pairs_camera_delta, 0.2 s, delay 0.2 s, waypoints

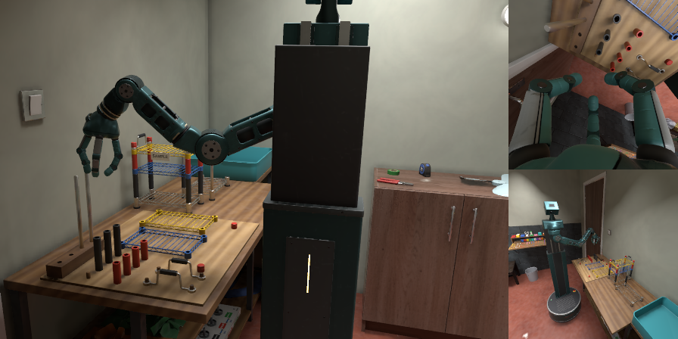R -430 2 1195, -15 98 10, 94 17 -28, 41, tips 0 -29 153, 25 14 153, -25 14 152. Base. Camera 603, 2 -97 -24

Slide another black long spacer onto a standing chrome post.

position x=-7 y=+102 z=+17 rotation rx=+3.4 ry=+1.4 rz=-2.8 grip=+1 thumb thumb_x=+0 thumb_y=+0 thumb_z=+0 index index_x=+1 index_y=+0 index_z=+0 middle middle_x=-1 middle_y=+1 middle_z=+1 | base forward=+0 left=+0 turn_left=+0.0
